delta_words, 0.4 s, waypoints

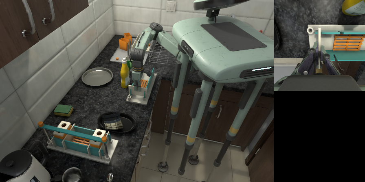R 5 811 967, 0 100 0, 27 0 96, 4. Base. Camera 907, 0 65 76, 100 0 0

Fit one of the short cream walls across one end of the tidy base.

R down 11 close 4 B500500500
